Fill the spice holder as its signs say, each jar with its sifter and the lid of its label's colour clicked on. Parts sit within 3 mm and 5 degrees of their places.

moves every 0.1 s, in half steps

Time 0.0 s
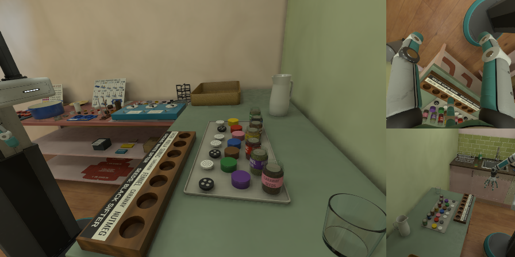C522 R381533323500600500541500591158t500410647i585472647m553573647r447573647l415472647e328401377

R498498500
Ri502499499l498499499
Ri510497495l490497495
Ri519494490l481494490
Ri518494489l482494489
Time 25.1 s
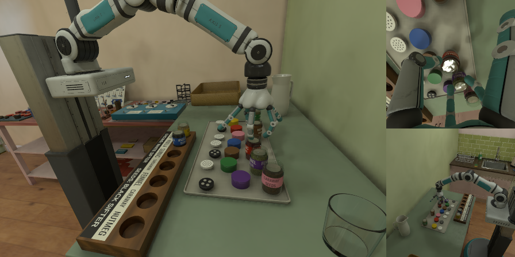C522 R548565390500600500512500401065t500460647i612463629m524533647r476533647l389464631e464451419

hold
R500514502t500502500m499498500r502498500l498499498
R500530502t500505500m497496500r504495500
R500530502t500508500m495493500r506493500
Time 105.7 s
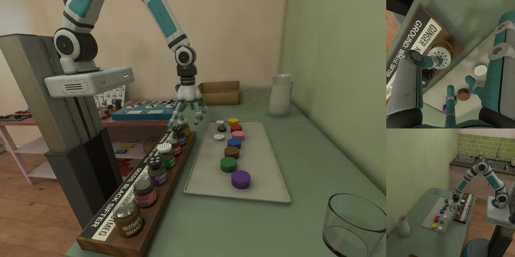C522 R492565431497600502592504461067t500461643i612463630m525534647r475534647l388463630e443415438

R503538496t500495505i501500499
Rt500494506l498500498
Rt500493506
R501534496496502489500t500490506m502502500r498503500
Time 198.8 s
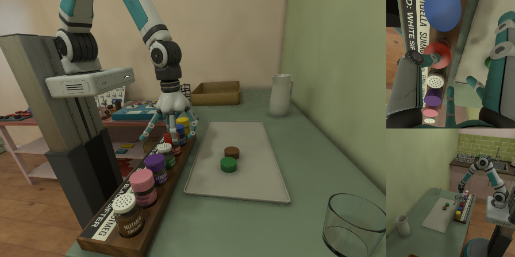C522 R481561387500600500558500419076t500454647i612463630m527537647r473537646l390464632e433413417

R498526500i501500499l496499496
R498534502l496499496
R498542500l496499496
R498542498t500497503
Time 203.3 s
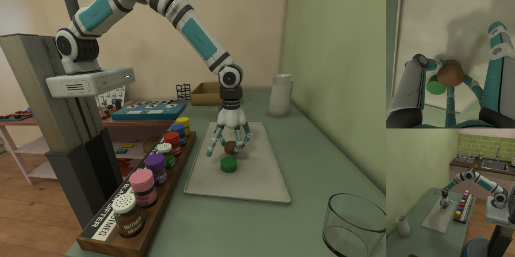C522 R529580397500600500576500435051t500467646i600468639m520528646r480527646l400467640e462445420

R474420474500504500500t500516494i493502504m492488495l505502503
R460420459500506500500t500515494i494502504l506502503
R446432443500508500500i495501503m492489495r508488495l505502503
R437450434500508502500i495501503l505501502
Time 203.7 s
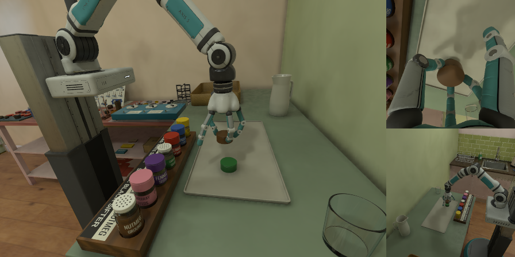C522 R520564387501600500573499432051t500467646i593470643m520527646r480527646l406470643e453432418

R432468427500508502500i496501502r508489495l504501502
R431480425500510500500
R429484424500510500500t500515494i498501501r508489495l502501501
R428484426500510502500
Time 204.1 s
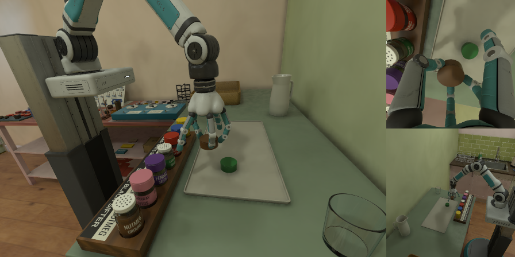C522 R505560371501600500568500427051t500467646i590471645m520527646r480527646l410471645e444426411

R429484424500510502500m492490496
R429486424500510500500
R429484424500510500500
R428484426500510502500t500514494
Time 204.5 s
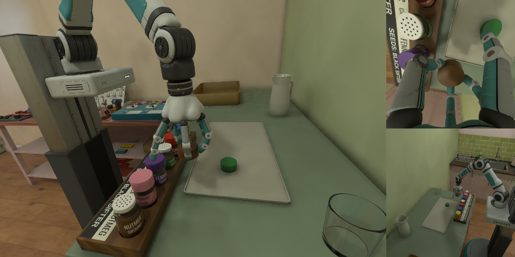C522 R490557354500600501562500422051t500467646i589471645m520528646r480527646l410471645e436423403

R428484426500510502500
R429484424498510500500
R429484424498510500500
R428486426500510500500
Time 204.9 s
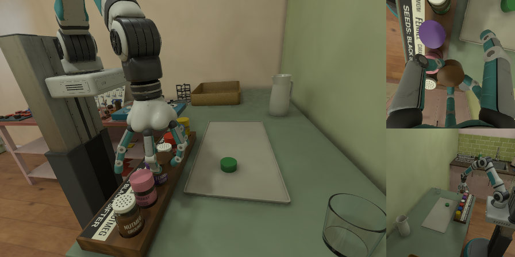C522 R474554338501600500556500417051t500467646i589471645m520528646r480527646l410471645e428422397

R428490426500510500500
R430496429498508502500
R441506438498508502500
R455518453500506500500
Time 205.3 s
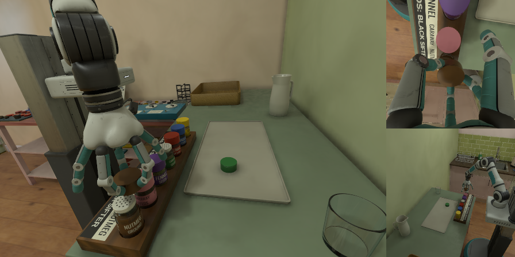C522 R461554323500600500551500414051t500467646i589471645m520528646r480527646l410471645e421424390

R472522473500504500500
R487518490
R496510499
hold
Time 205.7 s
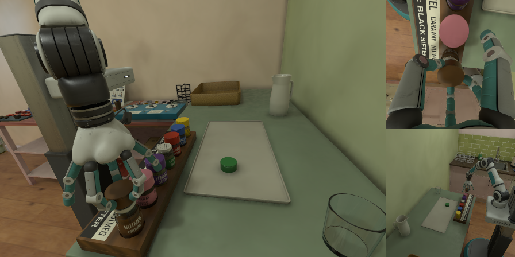C522 R458558320500600500550500413051t500467646i589471645m520528646r480527646l410471645e420427386

hold
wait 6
R497496504
R497496506
hold
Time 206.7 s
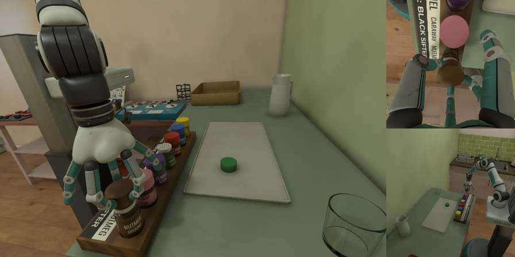C522 R458558321500600500550500413051t500467646i589471645m520528646r480527646l410471645e420427386

Rm493489495r507489495
hold
R498498502
R495506503
R495512505
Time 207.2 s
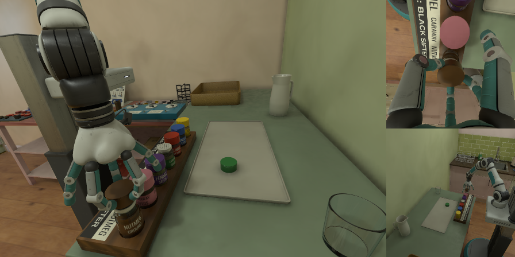C522 R458559321500600500550500413051t500467646i589471645m520527646r480527646l410471645e420427386

R495516503
R497518504
R497524504
R498524502
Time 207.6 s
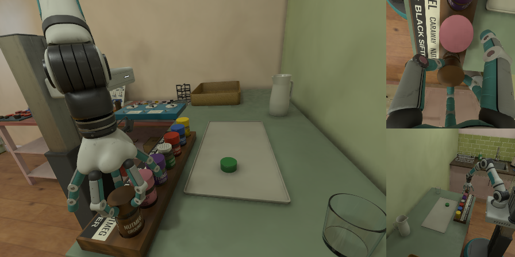C522 R458564321500600500550500413051t500467646i589471645m520527646r480527646l410471645e421429385

R498518502
R498512502
hold
hold
Rt500512496m494492497r506492497
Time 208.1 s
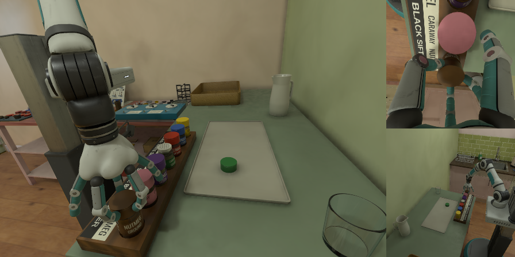C522 R458566321500600500550500413052t500466646i589471645m520527646r480527646l410471645e422431383

R497498504t500504499m498497499r502497499
Rt500499500m500501500r499500500
hold
R498496502t500499500m501500500r500501500
R500490502m501500500r500501500
R500476498t500497500m502502500r498502500
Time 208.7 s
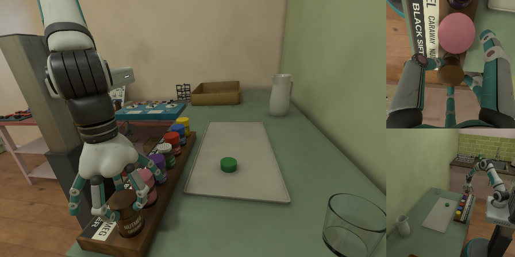C522 R458565321500600500550500413056t500464646i589471645m521529646r479529646l410471645e422430384

R503464492t500493500i508497496m504506500r496505500l492497496
R511470481t500490500i515495491m506508500r494508500l485495491
R516482472i515495491l483494489
R520494465i513496491l488496491
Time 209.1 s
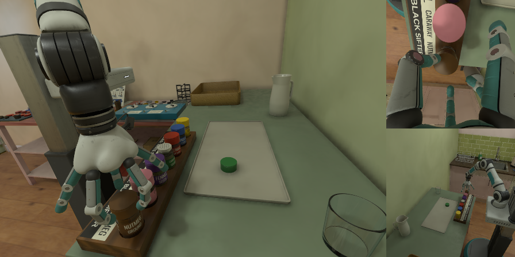C522 R460560317500600500550500413073t500455647i602467638m526536646r474536646l397466637e422430384

R520500465i510497492l491497493
R514504476i506498494l494498495
R508508487i504499496
R500518498i504499496
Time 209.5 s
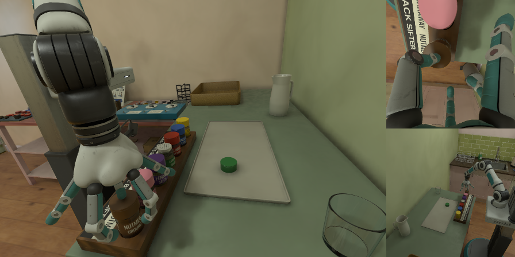C522 R464562311500600500550500413076t500454646i609465633m528537646r473537646l388463630e423436381

R498530502i504499496
R497542504
R498554502
R500554502t500498503
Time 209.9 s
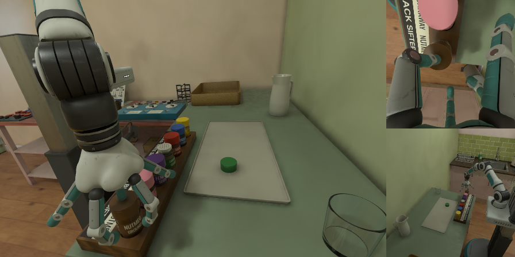C522 R463563312498600503550504413075t500456643i609465632m528537646r473537646l387463629e424439379

R500552500t500497504
Rt500496505
hold
R500544500t500495504m499500500
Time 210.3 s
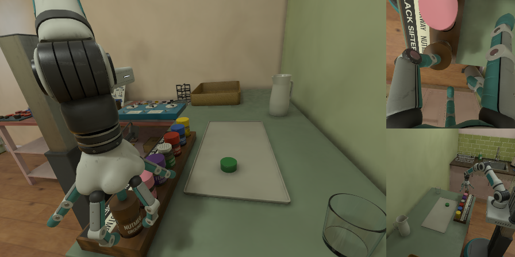C522 R463564311497600505550506413076t500455644i609465632m528537646r473537646l387463629e425441378

R498520502
R498494502t500501502i502499498m497497499r503496499
R500482502t500507500i500499500m494492498r506492498l503501503
R499474504t500513497i497501503m492489497r508489497l507502506
